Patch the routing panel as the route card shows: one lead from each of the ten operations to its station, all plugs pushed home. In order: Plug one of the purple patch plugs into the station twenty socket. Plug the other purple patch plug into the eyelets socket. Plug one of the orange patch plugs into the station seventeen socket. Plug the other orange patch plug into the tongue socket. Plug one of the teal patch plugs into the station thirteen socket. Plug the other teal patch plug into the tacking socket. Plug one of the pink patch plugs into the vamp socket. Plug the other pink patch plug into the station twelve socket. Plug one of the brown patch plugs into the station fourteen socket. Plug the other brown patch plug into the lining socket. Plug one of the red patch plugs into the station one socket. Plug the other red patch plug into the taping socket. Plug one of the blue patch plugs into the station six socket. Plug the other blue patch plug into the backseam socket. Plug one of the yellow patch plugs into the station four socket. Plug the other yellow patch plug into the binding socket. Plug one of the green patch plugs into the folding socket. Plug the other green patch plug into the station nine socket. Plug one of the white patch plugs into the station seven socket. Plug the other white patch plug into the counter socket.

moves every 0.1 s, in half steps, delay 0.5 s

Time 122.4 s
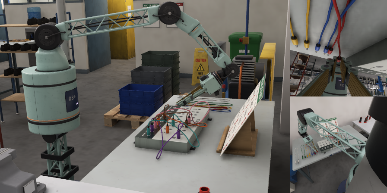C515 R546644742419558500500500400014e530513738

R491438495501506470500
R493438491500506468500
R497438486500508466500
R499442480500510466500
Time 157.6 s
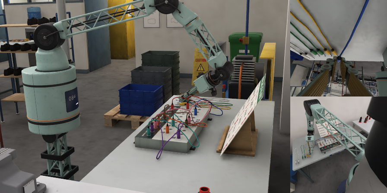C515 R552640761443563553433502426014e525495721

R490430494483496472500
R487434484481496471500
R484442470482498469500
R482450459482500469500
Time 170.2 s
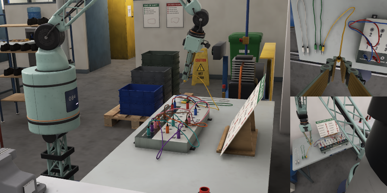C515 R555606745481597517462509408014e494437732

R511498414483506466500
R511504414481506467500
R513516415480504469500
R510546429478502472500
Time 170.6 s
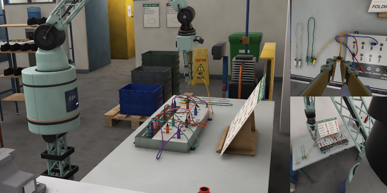C515 R557604724511599509461513409014e480423722

R503578441477498476500
R499588463478496479500
R497576492480496486500
R496556505485498494500
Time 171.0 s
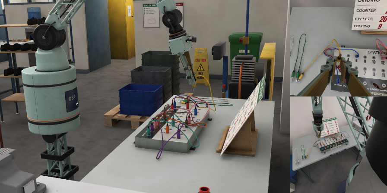C515 R559604708532595498461511409014e476420717

R499542504492498499500
R499522502
hold
hold
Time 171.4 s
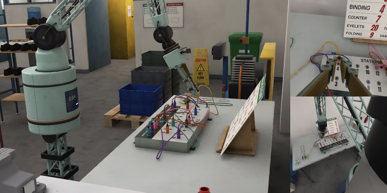C515 R560618698547587487465505406014e486430714

hold
R500514500
R499526502
R502530501
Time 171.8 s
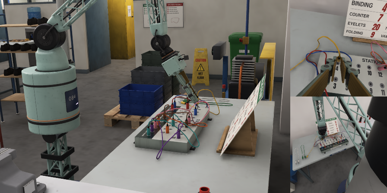C515 R560626699549585482466500406014e494438716

R499524502
R500522500
R500522500
R500522500
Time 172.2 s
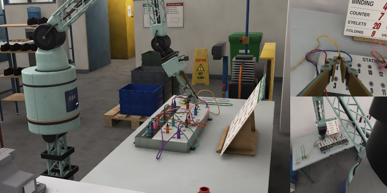C515 R560627699549586483466500406014e494439716

R500526500
R497524501
R499528502
R500524500
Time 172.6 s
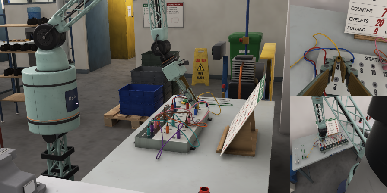C515 R560633699549585483466500406014e498444716

R500514500
R500506500
R499500502
R499498502
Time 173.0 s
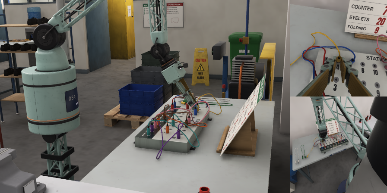C515 R560636699550585482466500406014e501447716

hold
hold
R500498500500500500510
R500498500500500500507
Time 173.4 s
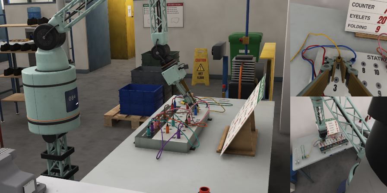C515 R560637699549585482466500406014e502449715

hold
hold
hold
R493484502503502503500
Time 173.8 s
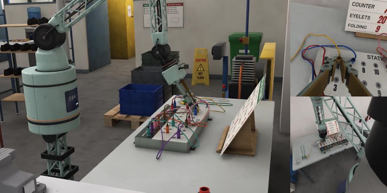C515 R560637699549585482466500406014e502448716

R483460506507504505500
R483430506512510509500
R490412503520518514500
R496404509525520518500
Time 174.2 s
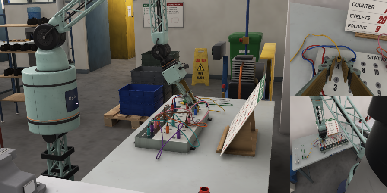C515 R560637699549585482466500406024e501448716

R498402523527520519500
R502428550528516522500
R501458575527510525540
R503484593525508529540
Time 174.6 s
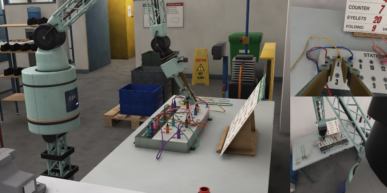C515 R557624700543589486459506409021e490434715

R501500597525506529540
R500508594527506530539
R500512594528508528500
R499510596528508528500
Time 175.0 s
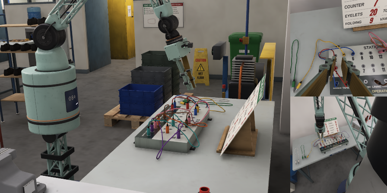C515 R556609707530595498447515417021e480423715

R499512598527506530500
R498514600527506530500
R498516600528508528500
R497520597528508528500
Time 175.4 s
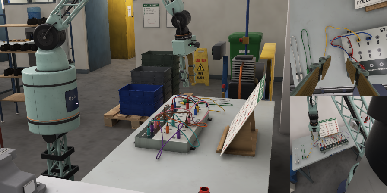C515 R556609730508599514437516424066e484427722

R498526595528508528500
R498542583527510530500
R499562564527512530500
R500580539525516529500
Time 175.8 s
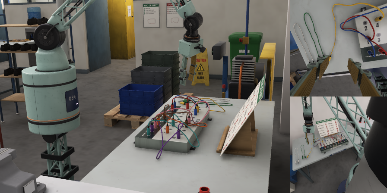C515 R555611748490595528431514429066e492434726

R502586518524518526500
R502580505524520522500
R501570498521518519500
R499552497514514514500
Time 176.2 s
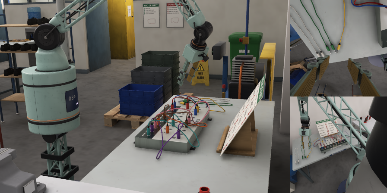C515 R555618767473586544424509436066e503449730

R501540498508510507500
R500524500
R500510500503502499500
hold
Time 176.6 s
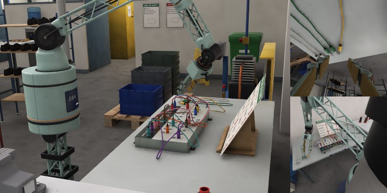C515 R555635770464572559416502446066e517474725

R500500500
hold
hold
R500516506512494509463
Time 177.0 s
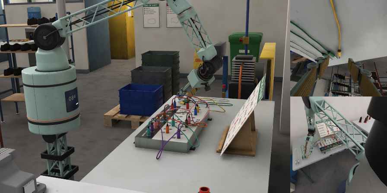C515 R556642770463567565413500451066e522487720

R498528512522488515460
R501526509519490512460
R496506505509496505468
hold
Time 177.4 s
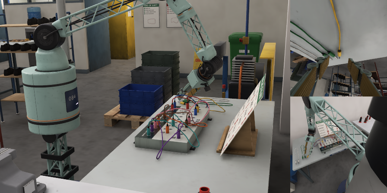C515 R556642770464567565413500451066e522486720

hold
hold
R500504500502500501500
R499518504507496503500
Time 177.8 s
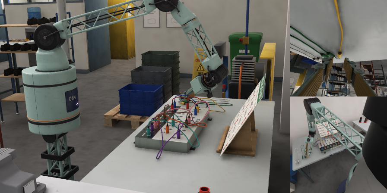C515 R555645772455557569416499445025e527501719

R495532507512494507500
R497530507510496506500
R499518504
R499506502502500501500
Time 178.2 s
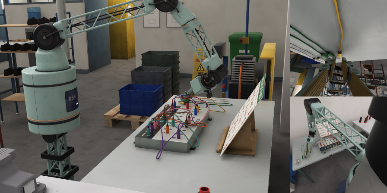C515 R555646772455557569416499446021e527501719

R500502500
hold
R500500500498500499490
R500500500500500500479
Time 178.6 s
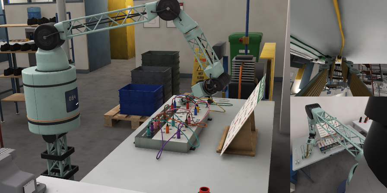C515 R555651773450550571418500443021e529511718

hold
hold
hold
hold
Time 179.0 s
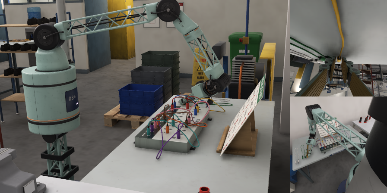C515 R554651773450550571418500443021e529513718

hold
hold
R499474502493500495500
R499446502487498489500
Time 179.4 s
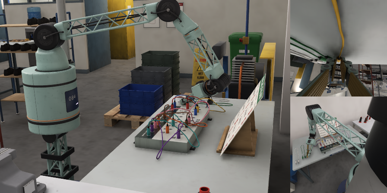C515 R554651773450550571418500443014e529513718

R499424504481496482500
R498418506479494481500
R496414505477492481500
R496414505478492479500
R495416502481492478500
R491420490481494478500
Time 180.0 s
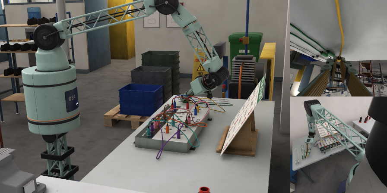C515 R554642773455558568418502443014e525496721

R486422475481498478500
R479432453479500477500
R472448429476502478500
R466466410474504477500
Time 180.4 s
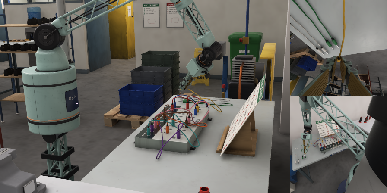C515 R553626774462572558420506440014e517474726

R465480403473504477500
R463488400469504475500
R462490399469502475500
R460492399468500477500
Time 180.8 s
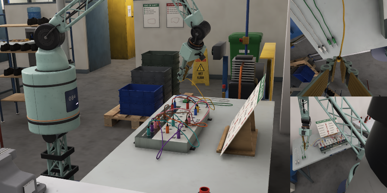C515 R549609765479587545422513439014e497441728

R462492399468500477500
R461494401466500476500
R459496401466500476500
R461500401466500476500
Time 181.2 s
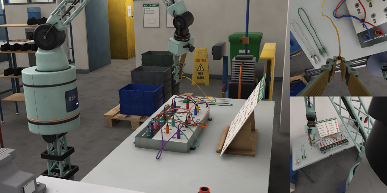C515 R541606743499596529423517439014e481424723

R461504401467498479500
R457510400467496479500
R447528392465496480500
R460540403466494483500
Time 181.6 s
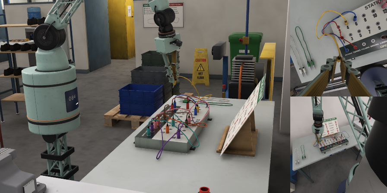C515 R532604721518598509426519436014e469414719

R469564424465492491500
R483582450467490496500
R491584479471488497500
R494568498479490498500
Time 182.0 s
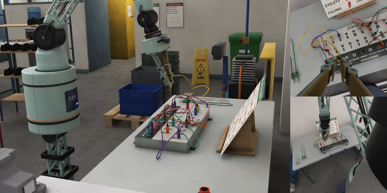C515 R525604700534593489431517429014e465411715

R499552502487494501500
R499534502
hold
hold
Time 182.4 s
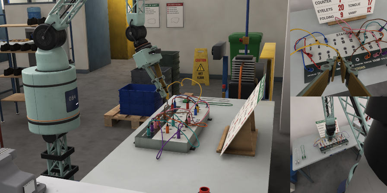C515 R520617689540588475438507422014e477422711

hold
hold
R500502500
R500508500
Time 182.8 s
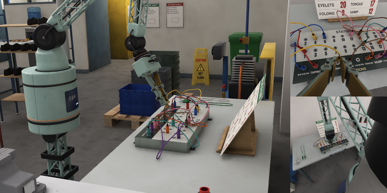C515 R520626690541586470441500419014e491435714

R502520501
R502528501
R501526503
R499522502
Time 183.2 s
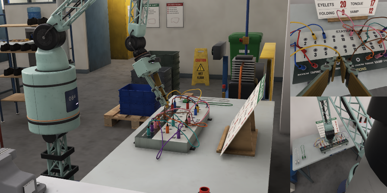C515 R520626690541586470441500419014e491436714

R500522500
R500522500
R500524500
R500524500
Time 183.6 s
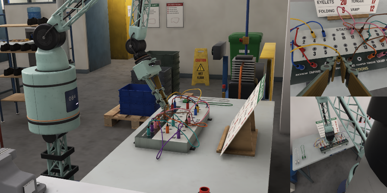C515 R520630690541586470441500419014e495439714

R500526500
R500526500
R500518500
R500510500
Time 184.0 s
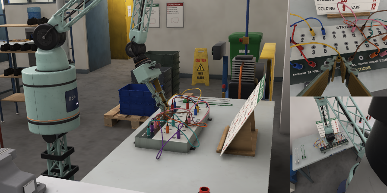C515 R520635690542586469441500419014e499445713

R500502500
R500498500
hold
hold
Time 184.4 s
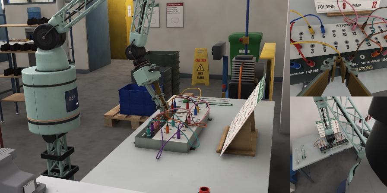C515 R520638690542585469441500419014e502449713

R500498500500498500510
R500498500500498500507
hold
hold
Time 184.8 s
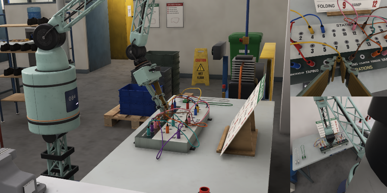C515 R520638690541586470441500419014e501448713

R500500500
hold
R496486505500502500500
R488462510504504501500
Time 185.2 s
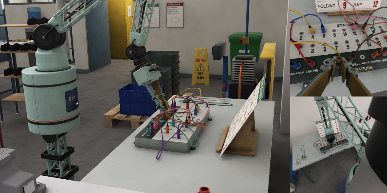C515 R520637690541586471442500419020e501448712

R485438511507506503500
R490426505513510505500
R496420505516512508500
R505414515521512508500
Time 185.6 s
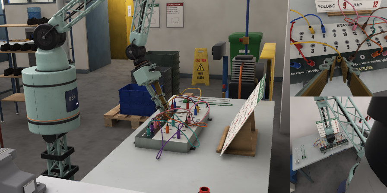C515 R520637690541586470441500419021e501448712

R516414530522512509500
R529436554525506512500
R541466582528500517540
R551492595531496520540
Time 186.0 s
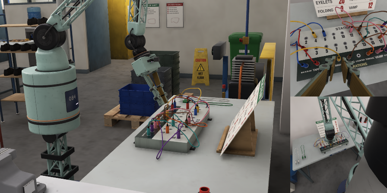C515 R517623692538589474437504423021e489433714

R554502600532494523540
R556500599531494525540
R564492600531490525530
R556502601531490525500
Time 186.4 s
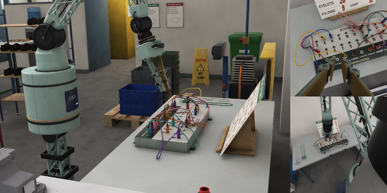C515 R521608701530594486431511428021e469414716

R556508601531488525500
R553510602530486527500
R550512598529484526500
R550512598527484525500
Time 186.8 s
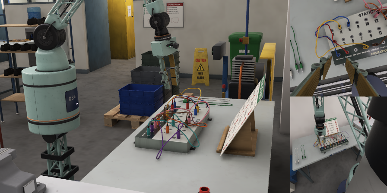C515 R532609721513599506431513429058e473417720

R549512600525482525500
R550514598521482523500
R550518598519480524500
R543528589517480524500
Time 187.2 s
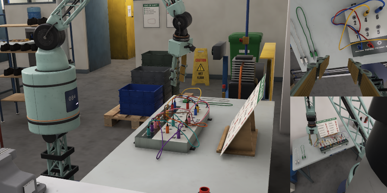C515 R545610745488596525436512424067e489432726

R539542577513482522500
R530552561511484521500
R519564539509486521500
R512574524507490522500
